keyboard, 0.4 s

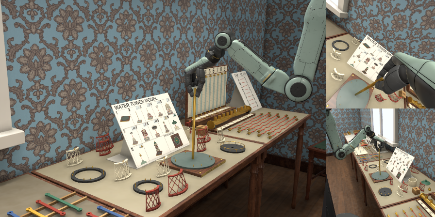R 139 261 1473, 0 100 0, -80 0 59, 0, tips 18 42 149, 24 66 151, 8 52 87, -13 49 78. Base. Camera 1348, 0 22 98, 100 -1 0

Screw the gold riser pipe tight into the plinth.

> z5 thumb -2 -16 3 index -3 16 3
